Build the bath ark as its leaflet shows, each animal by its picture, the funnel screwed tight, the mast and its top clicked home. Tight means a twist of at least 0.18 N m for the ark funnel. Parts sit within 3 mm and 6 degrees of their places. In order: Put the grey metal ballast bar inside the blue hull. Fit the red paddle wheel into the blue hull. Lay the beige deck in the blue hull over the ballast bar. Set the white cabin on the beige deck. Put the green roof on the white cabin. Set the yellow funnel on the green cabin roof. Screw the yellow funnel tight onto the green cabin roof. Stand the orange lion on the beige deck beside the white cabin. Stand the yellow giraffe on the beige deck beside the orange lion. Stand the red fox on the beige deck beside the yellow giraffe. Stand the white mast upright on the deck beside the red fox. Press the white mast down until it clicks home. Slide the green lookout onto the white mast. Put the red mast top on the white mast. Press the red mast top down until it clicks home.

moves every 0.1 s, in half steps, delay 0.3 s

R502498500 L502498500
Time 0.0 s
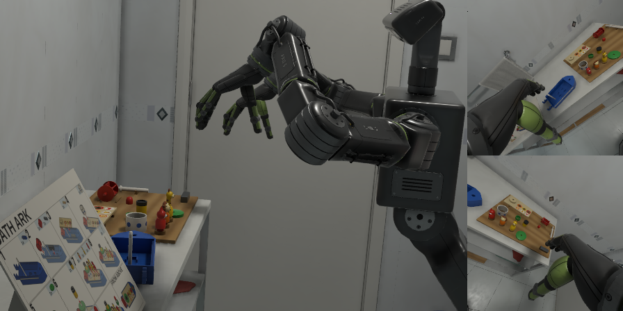C512 R514596765501600500402501519096t515488623i521606624m504606625r487607622l472604602e579576819 L501571656500600501598500481096t515512623i521394624m504394625r487393622l472396602e539561585

hold
R504500496498500500500
R503502492494502498500
R505504486488504497500
R507504480484506495500e502494502
R508506475480508493500e504494504
R510508471473512492500e504496502
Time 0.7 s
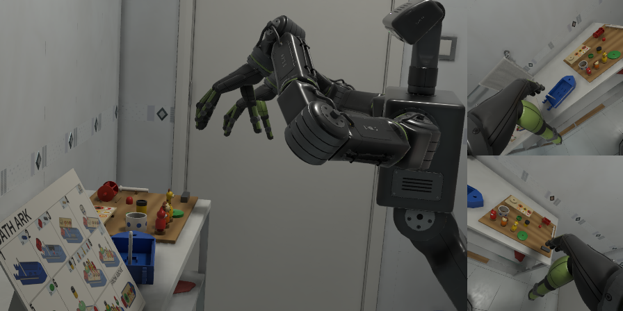C512 R514597763503600494402504521096t515488623i521606624m504606625r487607622l472604602e579577819 L501571656500600501598500481096t515512623i521394624m504394625r487393622l472396602e539561585

R512508465469514490500e502504502
R513506461465516488500e504498502
R517508457463518484500e504502504
R519504455459522481500e504496502
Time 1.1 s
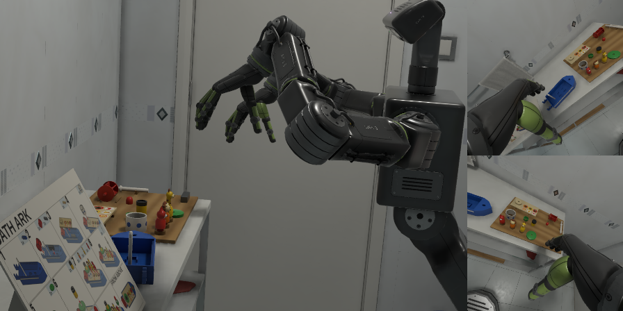C512 R516599756507597476405513527096t515488623i521606624m504606625r487607622l472604602e580576820 L501571656500600501598500481096t515512623i521394624m504394625r487393622l472396602e539561585

R521502451454526475500e504496502
R519496449452530471500e504498504
R521496449450534467500e504500502
R521490449447538461500e506500504
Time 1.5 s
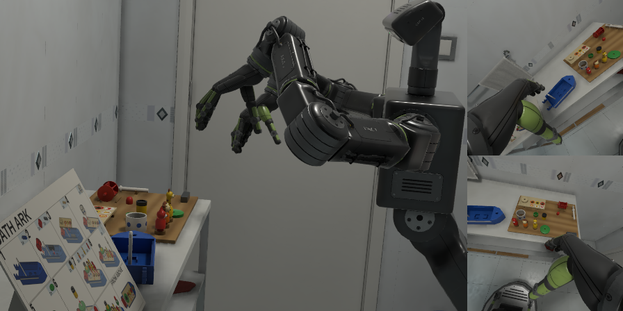C512 R520599744515580442416541535096t515488623i521606624m504606625r487607622l472604602e581575820 L501571656500600501598500481096t515512623i521394624m504394625r487393622l472396602e539561585

R521480451447540455500e506496504
R517478453447544449500e506496504
R513474455444548444500e506496504
R509472459444550436500e508496505
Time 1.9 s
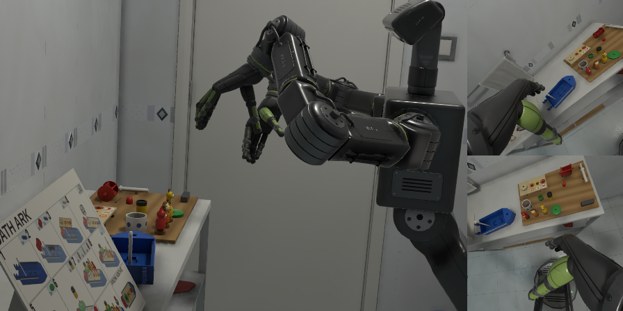C512 R524596732513547413445577533096t515488623i521606624m504606625r487607622l472604602e582575821 L501571656500600501598500481096t515512623i521394624m504394625r487393622l472396602e539561585

R504468466445552429500e506500504
R496460470443554422500e504498502
R482458475436556414500e506498504
R463450484430556416500e504494504
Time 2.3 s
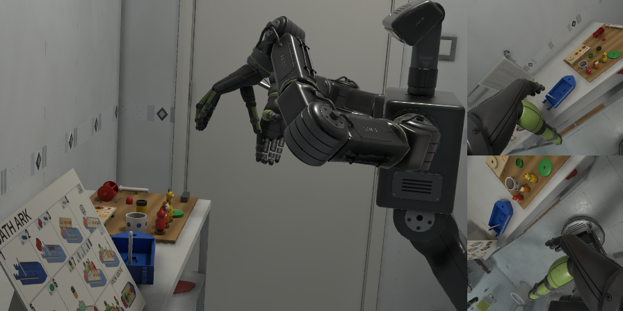C512 R525588723488507401500600507096t515488623i521606624m504606625r487607622l472604602e583574821 L501571656500600501598500481096t515512623i521394624m504394625r487393622l472396602e539561585

R440450496429552429500e502498502
R428462505434548442500e494500500
R430488507440544446500e490506497
R442508506444540440500e490510497
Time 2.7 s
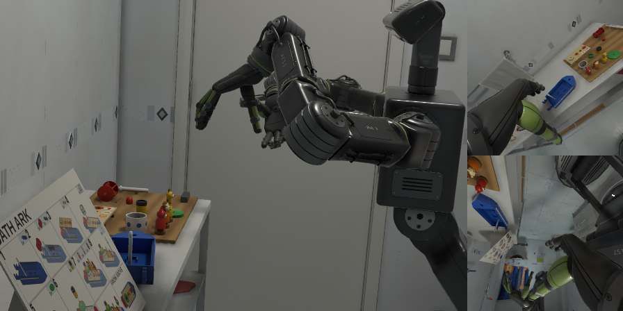C512 R512577720445479419545574450096t515488623i521606624m504606625r487607622l472604602e584573822 L501571656500600501598500481096t515512623i521394624m504394625r487393622l472396602e539561585

R449510509443542428500e490506497
R445498524441550422500
R441484540443554426500
R443478554445556433500
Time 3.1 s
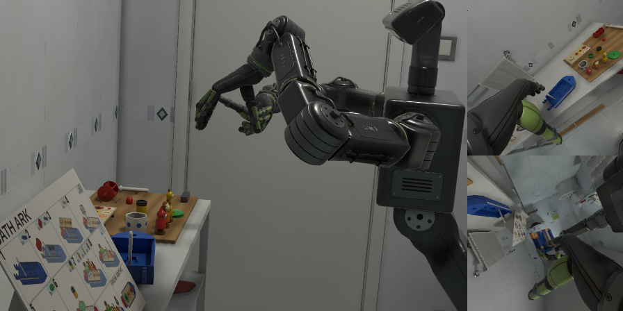C512 R497579724413488452546520413096t515488623i521606624m504606625r487607622l472604602e582574821 L501572656500600501598500481096t515512623i521394624m504394625r487393622l472396602e539561585

R452480559448556439500
R464488563448554441500
R476498560450552443500
R490508557452552445500
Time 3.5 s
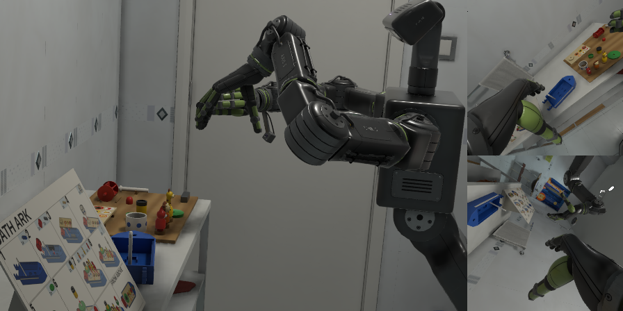C512 R486577735403520486509474404096t515488623i521606624m504606625r487607622l472604602e582572821 L501571656500600501598500481096t515512623i521394624m504394625r487393622l472396602e539561585

R501514552454550447500
R511520549457548451500
R519524545461546453500
R529526538463544454500
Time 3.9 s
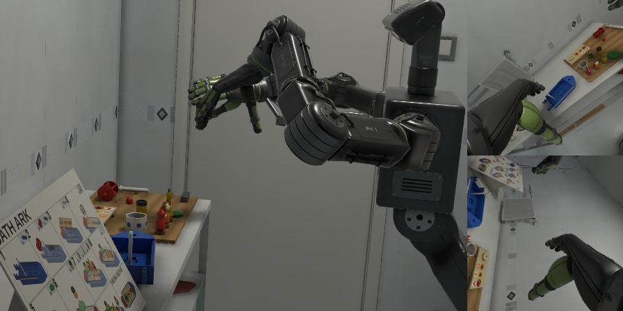C512 R483580748419558507457449425096t515488623i521606624m504606625r487607622l472604602e582570821 L501571656500600501598500481096t515512623i521394624m504394625r487393622l472396602e539561585

R534526532467542456500
R540526527471540460500
R542524525477538461500
R544520523480536463500
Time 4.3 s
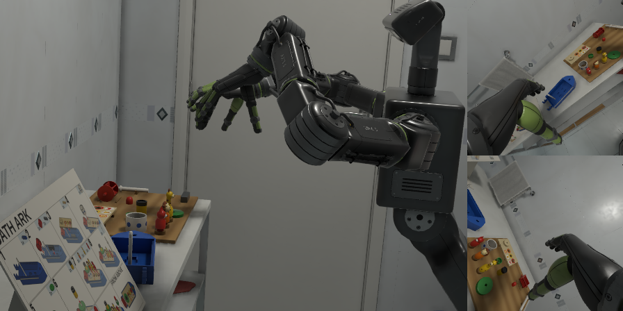C512 R490588758451587509417457465096t515488623i521606624m504606625r487607622l472604602e583569821 L501571656500600501598500481096t515512623i521394624m504394625r487393622l472396602e539561585

R545516517484532467500
R545514515486530471500
R543512513490526475500
R539510511492524476500
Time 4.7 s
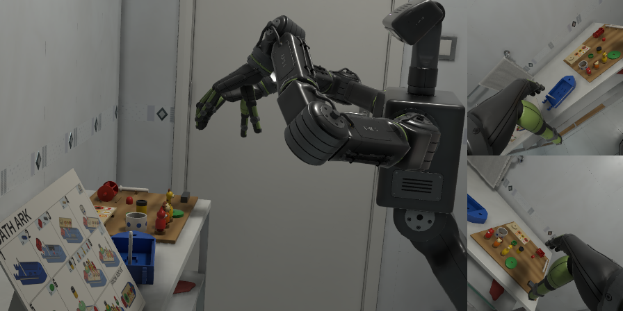C512 R501593762477597505403478494096t515488623i521606624m504606625r487607622l472604602e583567821 L501571656500600501598500481096t515512623i521394624m504394625r487393622l472396602e539561585

R535508510493520480500
R531504508495516484500
R526502506497514486500
R520500505497510490500
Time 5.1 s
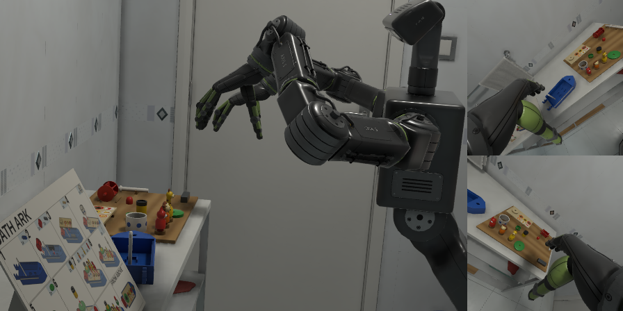C512 R509596764494600501401494512096t515488623i521606624m504606625r487607622l472604602e583566821 L501571656500600501598500481096t515512623i521394624m504394625r487393622l472396602e539561585

R514500503500506494500
R510500501500504496500
hold
hold
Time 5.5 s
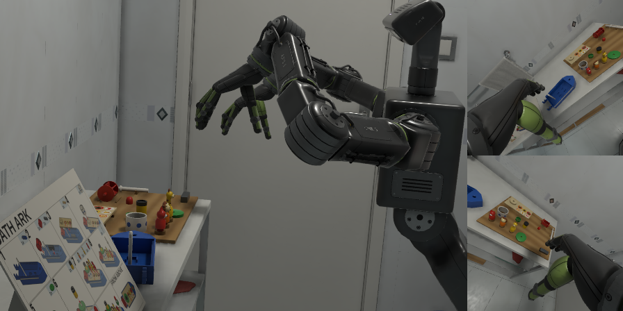C512 R513596766500600500402500519096t515488623i521606624m504606625r487607622l472604602e584565821 L501571656500600501598500481096t515512623i521394624m504394625r487393622l472396602e539561585

hold
hold
hold
R504496500
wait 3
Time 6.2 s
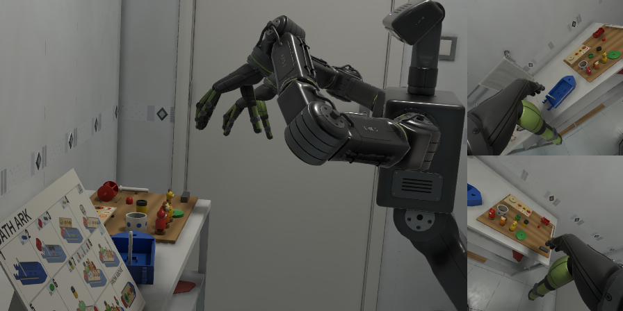C512 R514596765501600500402501519096t515488623i521606624m504606625r487607622l472604602e583565821 L501571656500600501598500481096t515512623i521394624m504394625r487393622l472396602e539561585

B504502504
B513509514
B525518528
B536526539
B543532548
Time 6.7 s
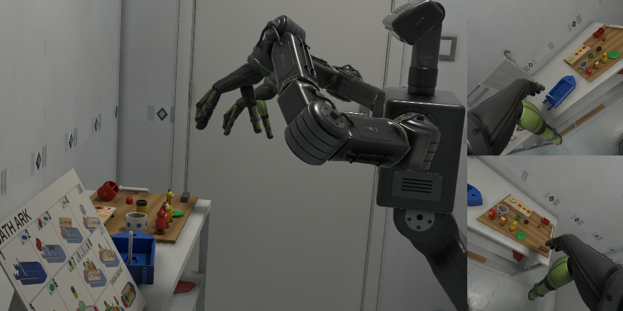C512 R513596765501600500402501518096t515488623i521606624m504606625r487607622l472604602e579565819 L501571655500600501598500482096t515512623i521394624m504394625r487393622l472396602e538561583

B547535552
B546534551
B541530545
B533524537
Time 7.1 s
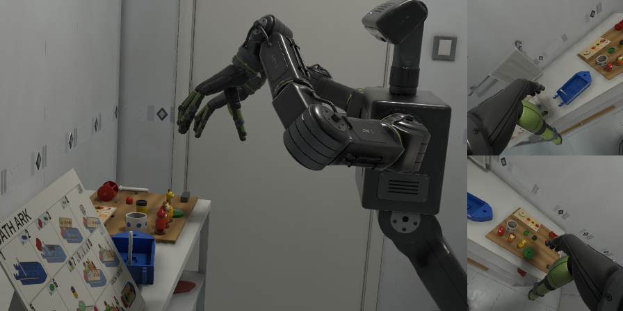C512 R481596738501600500400501503096t515488623i521606624m504606625r487607622l472604602e542565803 L486572627500600501600500496096t515512623i521394624m504394625r487393622l472396602e535561563

B523516526
B510508513
hold
hold
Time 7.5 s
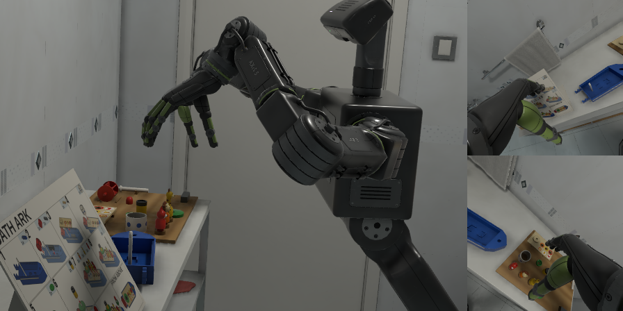C512 R462596715501600501400501493096t515488623i521606624m504606625r487607622l472604602e514565787 L478572606500600501600500507096t515512623i521394624m504394625r487393622l472396602e533561547

hold
hold
hold
hold
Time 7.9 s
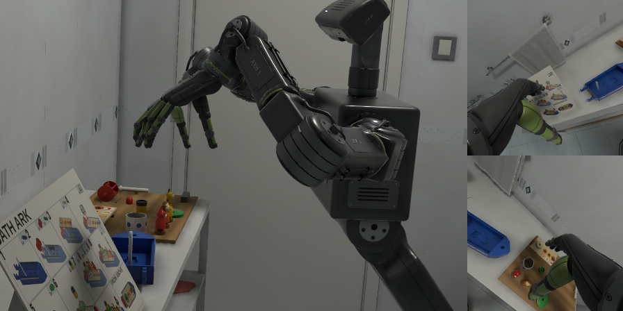C512 R462596714501600500400501492096t515488623i521606624m504606625r487607622l472604602e513565786 L479571605499600501600501508096t515512623i521394624m504394625r487393622l472396602e533561546

hold
hold
hold
E499500
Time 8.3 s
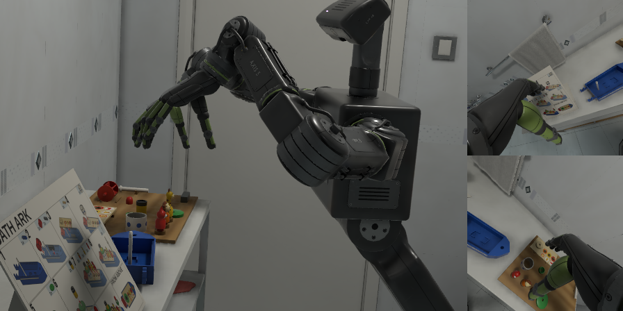C512 R460596713501600500400501492096t515488623i521606624m504606625r487607622l472604602e513565785 L478572604500600501600500508096t515512623i521394624m504394625r487393622l472396602e533561546

E486501
E459502
E429503
E411504
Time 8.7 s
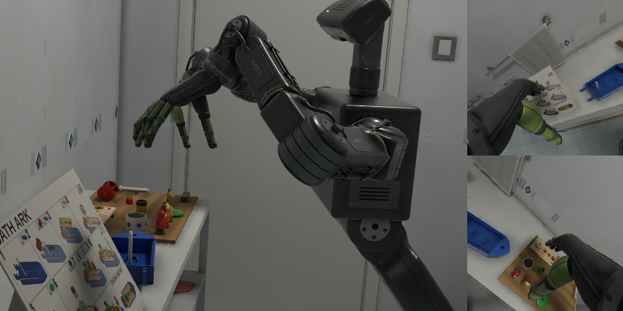C512 R461596713501600500400501492096t515488623i521606624m504606625r487607622l472604602e513565786 L478571604500600501600500508096t515512623i521394624m504394625r487393622l472396602e533561546

E415504
E440503
hold
hold
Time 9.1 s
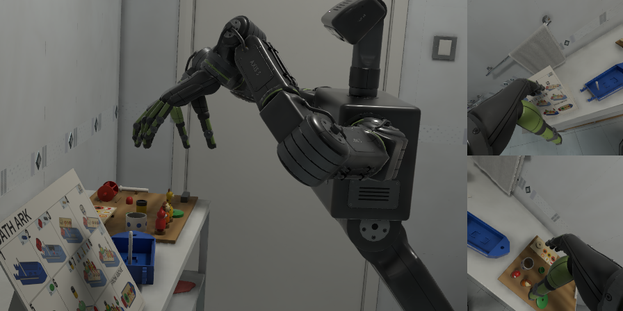C512 R461596713501600500400501492096t515488623i521606624m504606625r487607622l472604602e513565786 L478571604500600501600500508096t515512623i521394624m504394625r487393622l472396602e533561546

hold
hold
hold
hold
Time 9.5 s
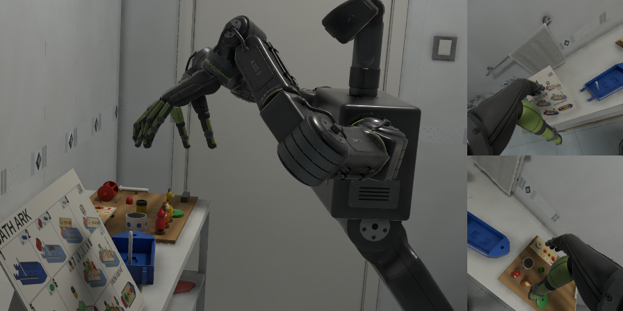C512 R461596713501600500400501492096t515488623i521606624m504606625r487607622l472604602e513565786 L478571604500600501600500508096t515512623i521394624m504394625r487393622l472396602e533561546

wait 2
Ri501500500m501500500r500484501l500495502
Ri502500500r500456492l502471507
Ri502500500m502500500r502438465l506442491
Rr503452448l507441463
Rr502478457l505467455
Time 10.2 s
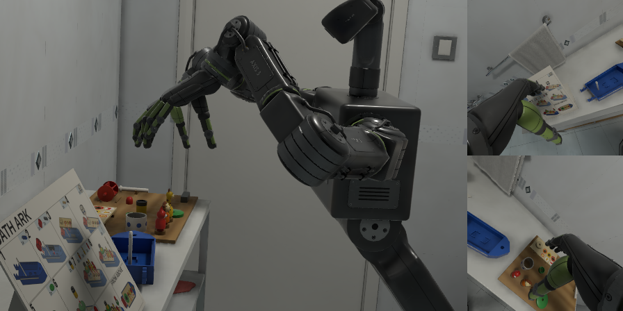C512 R461596713501600500400501492096t515488623i522605624m505606625r487587622l472595606e513565786 L478571604500600501600500508096t515512623i521394624m504394625r487393622l472396602e533561546

Rl501493467
Rr500500495l500500489
R502498501t500503501i501496501m500496500r500501496l500500495 L502500500
R498498519t500512501i501485501m500488500 L507506480500496500500
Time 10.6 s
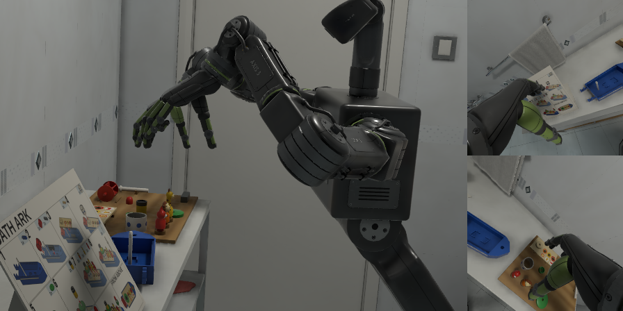C512 R461596713501600500400501492096t515488623i523606624m506606625r490539570l478539565e513565786 L478571604500600501600500508096t515512623i521394624m504394625r487393622l472396602e533561546

R492500543500502500500m500488500 L518514454500490500500
R489512571500504502500t500513500i500489500m500488500 L531522433500484500500
R485530590500504502500t500511500i500489500m500488500 L540528422500482500500
R482544603500506502500t500513500i500488500m500488500 L550530420498482500500
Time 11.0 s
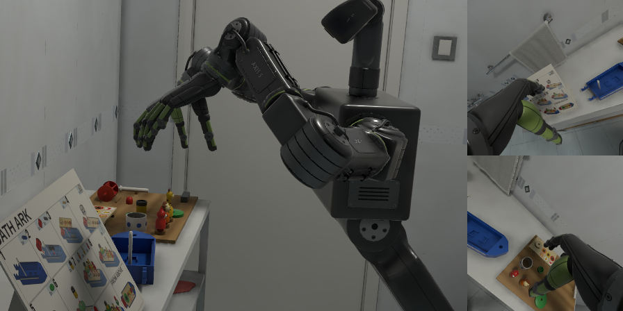C512 R459597719501600500400501492079t515499624i524591625m506595625r490540566l478539560e516566788 L480574598500600501599500513096t515512623i521394624m504394625r487393622l472396602e537563544

R481550608500506502500t500514500i500489500m500488500 L559530422498480500500
R488552608500506502500t500511500i500490500m500488500 L567530428500480500500
R493552607500506502500t500509500i500495500m500495500 L572530433500482498500
R506554606500506502500t500502500i500496500m500495500 L576526440500484498500
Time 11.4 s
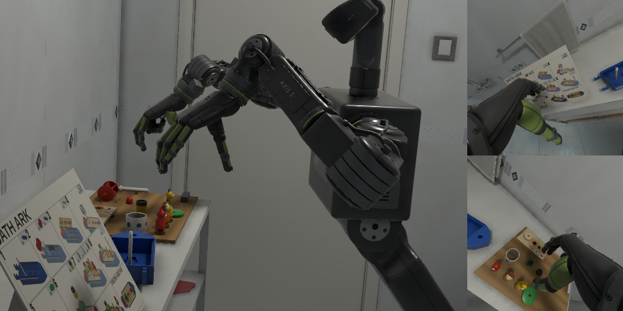C512 R455605739500600500400500496053t515512624i524579626m506582625r490540566l478539560e530571797 L489580582499600500597500526096t515512623i521394624m504394625r487393622l472396602e557568537

R518556605500506502500t500502500m500497500 L575524446500484500500
R529556602501506504500t500506499i499495499m500496499r500500499l501500499 L564520459500488500500
R539556598501506504500t500501500i500499500m500498500r501500500l501500500 L551514473500490498500e569510512
R548556593500506502500t500509499i499495499m500495499r500500499l501500499 L529508485e537508507
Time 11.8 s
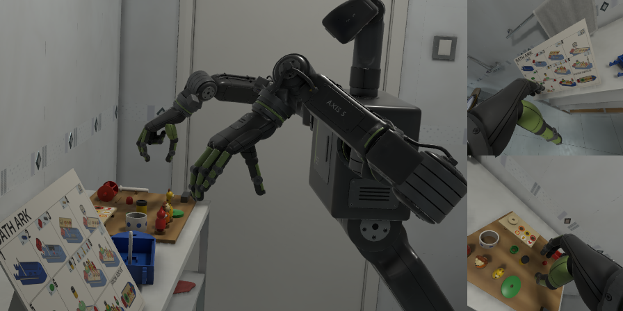C512 R456618762499600500400499500039t515519624i524573626m506574625r490540566l478539560e546573802 L505586569499600500592500538096t515512623i521394624m504394625r487393622l472396602e584571536

R553556590500506502500t500499500i500502500m500500501r500500501l500501500e579494503 L509502494e513504501
R551556582m500501500e567496498 L498500499500500500500e500500498
R546554571498504500500l500500501e553496497
R536548553500504500500
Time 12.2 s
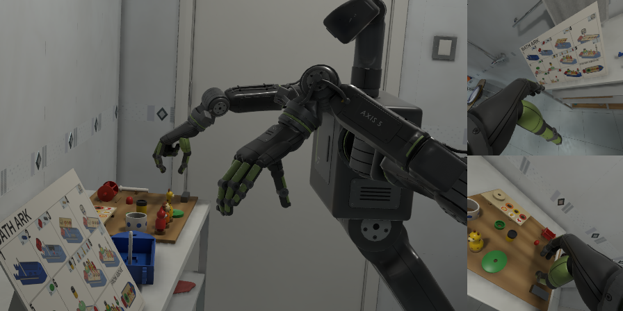C512 R466630783497600501400497505029t515525624i523569625m506570625r490540566l479539559e564572803 L512588565500600500591500542096t515512623i521394624m504394625r487393622l472396602e594573538

R523538534
R510524516r500500499 L500500498
R501508506500502500500
hold
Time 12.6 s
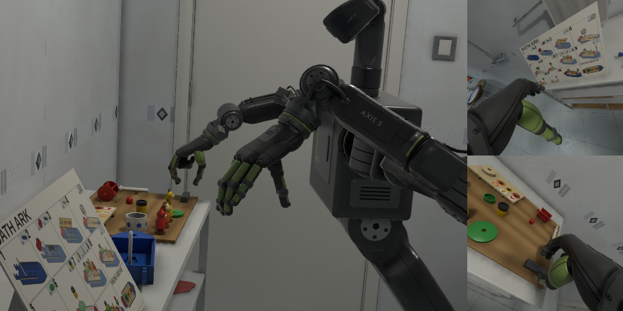C512 R474641795497600500400497507036t515522624i523573625m506572625r490540567l479539560e572571803 L512588565500600500591500542096t515512623i521394624m504394625r487393622l472396602e594572538

hold
hold
hold
R500500498
L498498499
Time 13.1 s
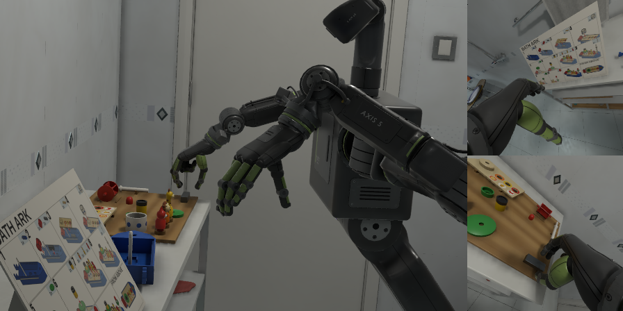C512 R474642795497600500400497507036t515522624i523573625m506572625r490540566l479539560e572571803 L512588565500600500591500542096t515512623i521394624m504394625r487393622l472396602e594572538

L497498497
hold
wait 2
R491514496
R484530492
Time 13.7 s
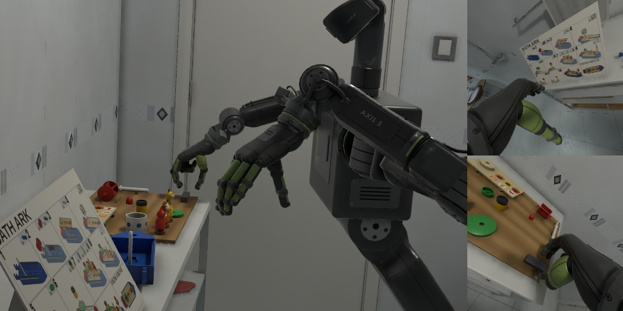C512 R474642795497600500400497507036t515522624i523573625m506572625r490540566l479539560e572571803 L512588565500600500591500542096t515512623i521394624m504394625r487393622l472396602e593572538

R488536493
R493530498
R498518500
hold
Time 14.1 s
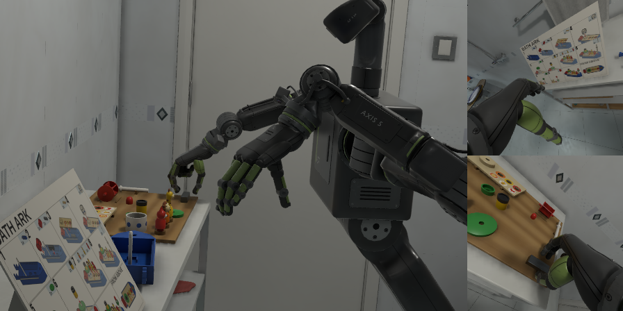C512 R472648794497600500400497507036t515522624i523573625m506572625r490540566l479539560e568572803 L512588565500600500591500542096t515512623i521394624m504394625r487393622l472396602e594572538

R501500498
hold
hold
hold
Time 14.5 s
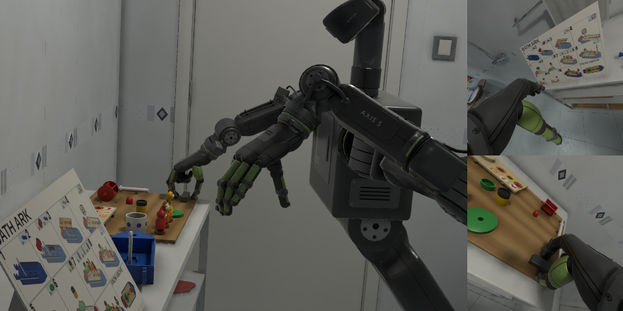C512 R472650794497600500400497507036t515522624i523573625m506572625r490540566l479539560e567572803 L512588565500600500591500542096t515512623i521394624m504394625r487393622l472396602e594572538

hold
hold
R498498499
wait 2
R498500500
hold
Rt500504500i500496500m500496500
hold
Ri500496500m500496500
Rt500503500i500496500m500496500
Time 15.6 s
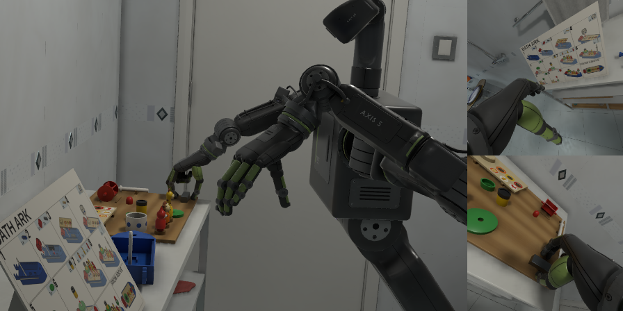C512 R472650794497600500400497507036t515522624i523572625m506572625r490540566l479539560e566572803 L512588565500600500591500542096t515512623i521394624m504394625r487393622l472396602e594572538

Rt500503500i500496500m500496500
Ri500496500m500496500
Rt500503500i500496500m500496500
Rt500503500i500496500m500496500
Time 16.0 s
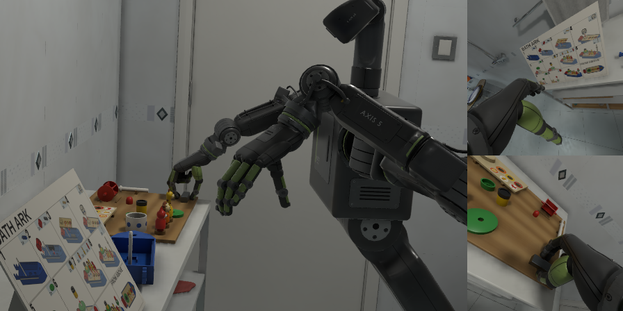C512 R472650794497600500400497507026t515526624i524567625m506567625r490540566l479539560e566572803 L512588565500600500591500542096t515512623i521394624m504394625r487393622l472396602e594572538

Rt500504500i500496500m500496500
Rt500504500i500496500m500495500
Rt500501500i500501500m501500500
Rt501511497i499496499m500496498r500500499l500500498
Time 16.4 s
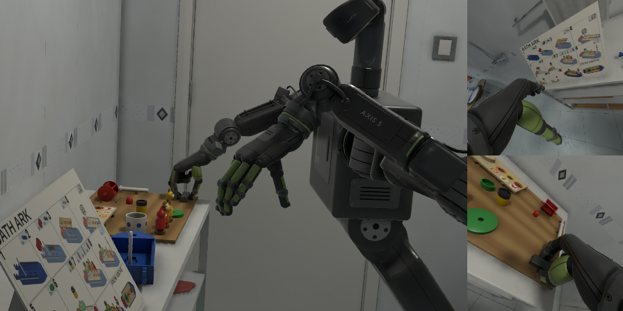C512 R472650794497600500400497507018t515529624i524562625m506561625r490540566l479539560e566572803 L512588565500600500591500542096t515512623i521394624m504394625r487393622l472396602e594572538

Rt502521493i498491497m500491496r500500497
Rt503528489i498487495m499487493l501500497
R500494498t502526490r500500497
R497470497t502527490i498486495m499486494r500500497l501501497
R495440489m499487494r500500497
